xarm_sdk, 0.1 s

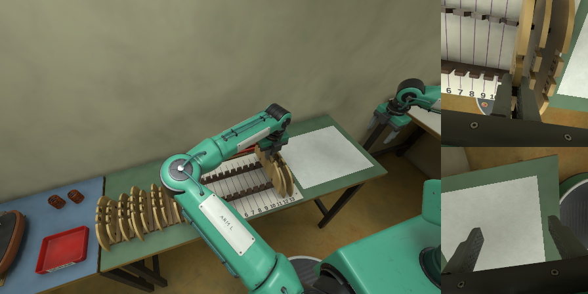R 493 -412 980, 0 0 -100, -100 1 0, 82. L 549 75 976, 0 0 -100, -1 -100 0, 8. Base. Camera 106 392 1646, 63 -17 -76, -31 -95 -5
right.set_servo_cartesian([492.8, -411.9, 980.2, 179.8, 0.1, -90.6])
right.set_gripper_position(634)
left.set_servo_cartesian([549.0, 74.6, 975.5, 179.9, 0.1, -0.7])
left.set_gripper_position(60)
base.move(0.0, 0.0, 0.0)

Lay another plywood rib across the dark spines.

right.set_servo_cartesian([493.0, -411.8, 980.1, 179.8, 0.0, -90.6])
left.set_servo_cartesian([548.9, 75.4, 959.7, 179.7, 0.3, -0.7])
left.set_gripper_position(49)
base.move(0.1, 0.1, 0.0)
